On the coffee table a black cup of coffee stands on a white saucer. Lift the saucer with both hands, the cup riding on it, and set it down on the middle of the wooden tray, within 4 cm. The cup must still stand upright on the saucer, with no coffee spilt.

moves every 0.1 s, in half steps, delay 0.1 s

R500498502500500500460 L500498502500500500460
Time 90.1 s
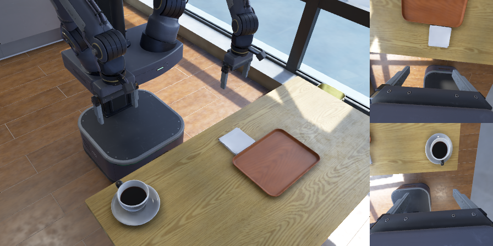C544 R456668428500600500425500434110e407566473 L553681493500600500425500434110e530574550

R496504496500500498460 L492502495498500500460
R493510489501502494460 L480506482494498501460
R489524475501506488460 L460514462488496503460
R482536462504506480460 L440522441479494504460
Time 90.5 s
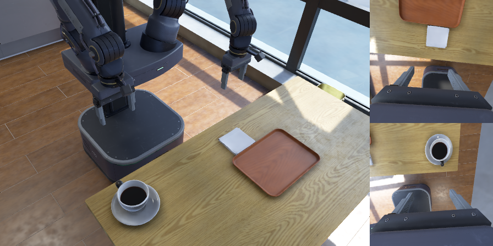C544 R455670425504600501424504435078e407567471 L549682489499600496426497433073e529574549

R477546451504508476460 L425528428475494505460
R475548447505508474460 L422530423475494505460
R477550447505510474465 L420530421473494507472
R479550448505510474500 L420530421473492507500
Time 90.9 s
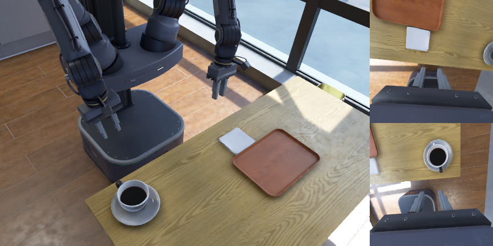C544 R450680414522597504423520440021e406572462 L533689473496598478430482431016e528576541

R479550448503510472500 L422532421473492507500
R479550450503508472500 L422534421473494505500
R479550450505508474500 L424534422473494505500
R481550450505508474500 L424534422473492507500
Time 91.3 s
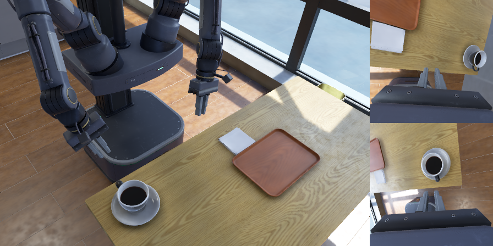C544 R446691403541591506424537446015e400582451 L517696456493591460434466433016e522581528

R481550450505510474500 L428534422473492507500
R481554450505510474500 L426536422471492507500
R485554452505510474500 L428538422471494505500
R487554452503510474500 L430542422473494505500
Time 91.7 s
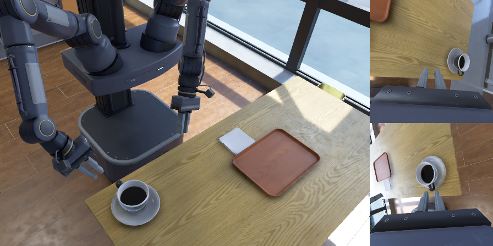C544 R442703392557582506429553453015e392597440 L502704439492582443440450437016e513590514

R491556455503508474500 L434544423473492505500
R492560457505508474500 L438548423473492507500
R498560464505508474500 L445552428473494505500
R505554472504508478500 L456554437475494505500e461584452
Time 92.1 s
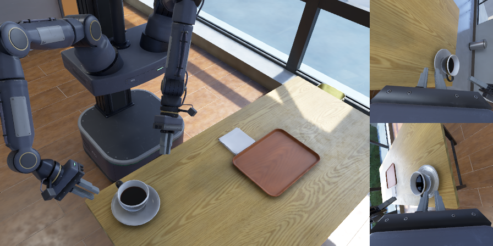C544 R440716383572569505438567459015e385618432 L489715423492569429445437445016e503605501

R510544483502508482500 L469548452481494504500
R509530491501506488500 L485534470488496503500
R506514499 L497518486492498501500
R504504502500500498500
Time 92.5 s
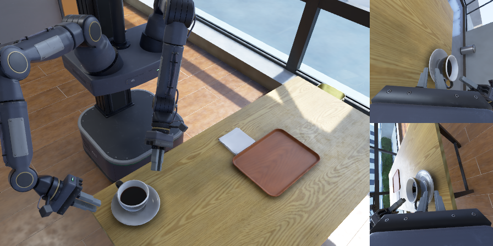C544 R442723380578562503443573463015e384629430 L484723416493562422449430450016e499617496

L500500500
hold
hold
hold
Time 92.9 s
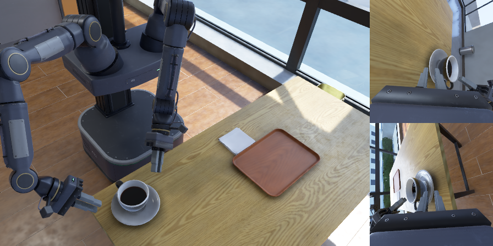C544 R442723380578562503443573463015e384629430 L484723415493561421449430450016e499617496

hold
R502494502 L502496504
hold
hold
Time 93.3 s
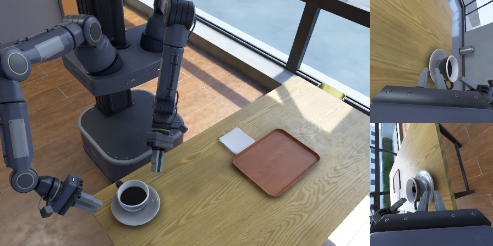C544 R442723380578562503443573463015e384629430 L484723416493561421449430450016e499617496

R500498502
hold
R502500502 L500502498
R514512501 L499512486
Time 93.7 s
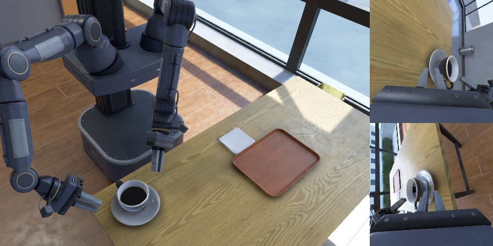C544 R442723380578562503443573463015e384629430 L484723415493562421449430450016e499617496

R528526501 L497524472
R540538500 L496534457
R544540501498502500500 L495540453500502500500
R542536502 L496536457
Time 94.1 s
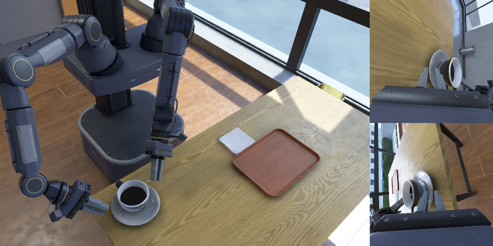C544 R450730380578562503443573463015e388635428 L484730407493562422448430450016e498627493

R534526502 L497524468
R524514503 L496514477
R514506501 L497506488
L498502496
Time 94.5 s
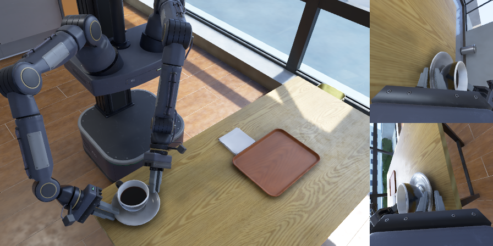C544 R455735380578562502443573463015e390639427 L483734402492562422448430450016e497634492

hold
R500498502
hold
R500498502500500500485 L500496500498500500484
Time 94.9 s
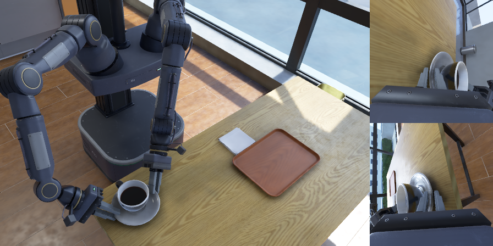C544 R455735380578562502443573463015e390639427 L483735402492562422448430450016e497634492

hold
L500498502500500500500
hold
hold
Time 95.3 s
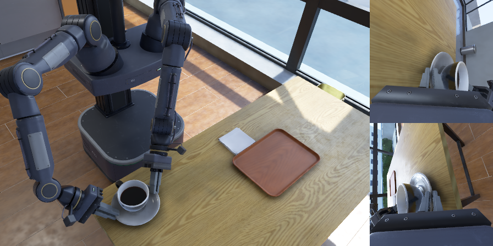C544 R455734380579561503444574463007e390639427 L483734401492561421448430451008e498634492

hold
R502498504 L500498502
R504488504 L498488500
R505476507 L496476500
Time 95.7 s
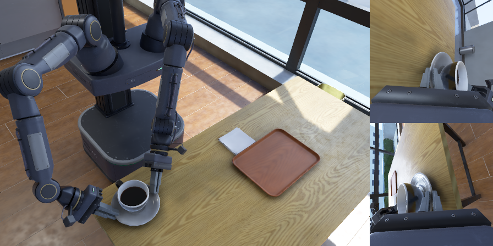C544 R455734380579561503444574463006e390639427 L483734402491561421448429452007e499634492

R506468505 L496466498
R506468505 L496466498
R508480505 L496478498
hold
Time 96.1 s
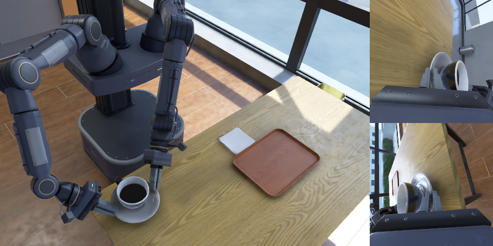C544 R455729380579561503444574463006e390634428 L483729402491561421448430451007e499629493

L496494498
hold
R510496505 L498494498
R517494510 L506492501
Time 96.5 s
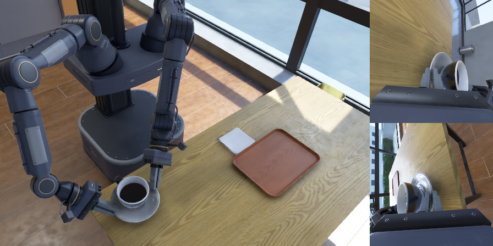C544 R455729380579562503444574463006e390634428 L483729402491561421448430451007e499629493

R529492515 L519490508
R550490523 L539488516
R571488532 L560486524
R590486542 L579486532
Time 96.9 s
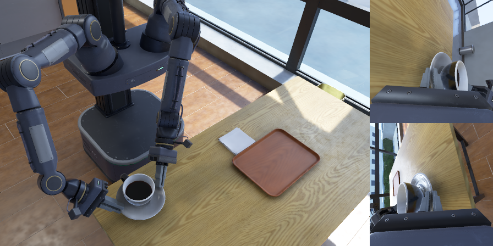C544 R463728384579562503443574463006e392632427 L491728405491561421448430451007e508627495

R602486547 L591486538
R607486549 L598488542e579486532
R607488549 L598490542
R609488550 L598492542
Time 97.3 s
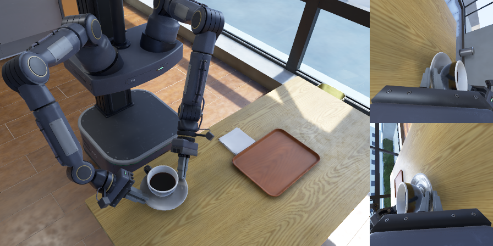C544 R484726392579561502443574463007e400630426 L511726414491561421449429451007e528625503

R607490549 L596494542
R607490551 L598492542
R607490551 L598494542
R607490551 L598494542
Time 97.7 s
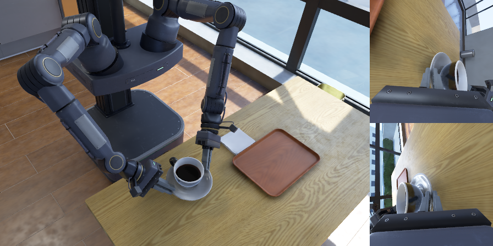C544 R504725401579561502443574463007e410632425 L532725423491561421449429451007e548628518

R609492552 L598496544
R607492551 L596496542
R607492551 L596498542
R607492551 L596498542
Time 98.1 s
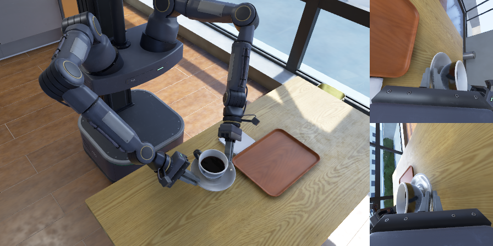C544 R525725411579561502443574463007e424635425 L553724433491561421449429451007e565640541

R609492552 L598498540
R605494551 L598500540
R607496553 L600500543e501572562
R607498553 L598500542e498554542
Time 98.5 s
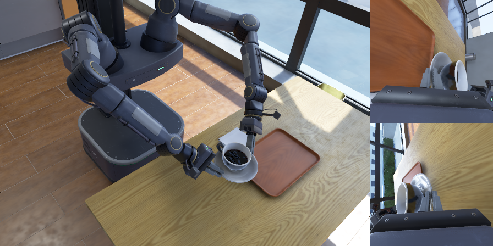C544 R547725420579561502444574463007e442637429 L575724442491561421449429451007e569661561

R601498549 L594502540e493542529
R597500548 L591504538
R594502546 L587506537
R586506543 L577510532
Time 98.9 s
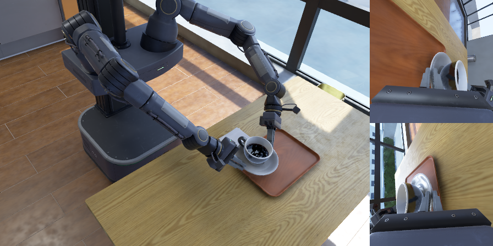C544 R567726429579561502444574463006e461640440 L595726451491561421450429451007e567669566

R572508538 L566512527
R561512533 L554516522
R549516527 L544518517
R534520520 L529522509
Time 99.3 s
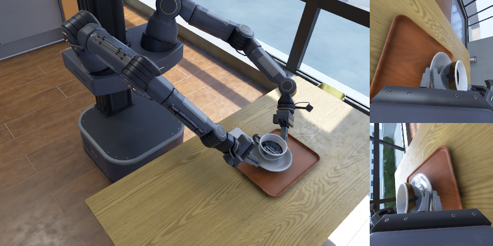C544 R580730435579561502444574463006e474645450 L607729457491561421450429451007e566672563

R519520514 L515522506
R507514507 L506516501
R502508504 L502510498
hold
